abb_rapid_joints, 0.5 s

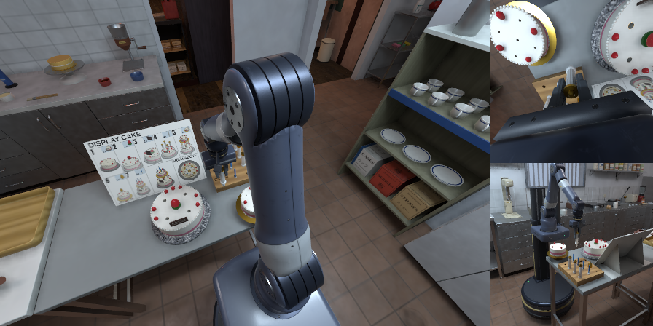R joints -6 29 98 0 52 6, 458 42 196, 1 0 -100, 0 100 0, 22. Torso joints 537. Base. Camera 13 125 779, 60 -24 -76, -37 -93 0
MoveAbsJ [-6.2,28.7,98.5,-0.4,52.5,6.3], vmax, fine, tool0;
g_MoveTo 22.4;
Set_torso [537.4];
Set_base [0.0,0.0,0.0];

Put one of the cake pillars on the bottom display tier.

MoveAbsJ [-23.1,25.6,97.9,0.0,56.2,22.9], vmax, fine, tool0;
g_MoveTo 0.3;
Set_base [-0.1,0.0,0.0];
